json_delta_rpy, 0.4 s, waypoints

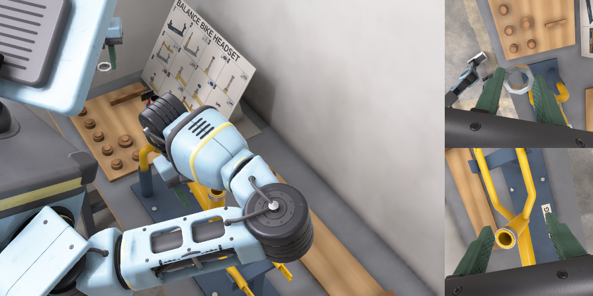R 382 -219 336, 18 -27 -95, -92 31 -26, 65. L 504 243 338, 1 -1 -100, 75 -67 2, 35. Base. Camera -160 -758 1276, 51 46 -73, 68 -73 2

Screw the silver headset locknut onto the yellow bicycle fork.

{"right": {"position": {"x": -0.1, "y": 0.0, "z": -0.2}}, "left": {"position": {"x": 1.9, "y": -74.3, "z": 34.2}, "rotation": {"roll": 0.1, "pitch": 0.1, "yaw": 13.2}, "grip": 0.23}, "base": {"forward": 0.1, "left": 0.1, "turn_left": 0.0}}
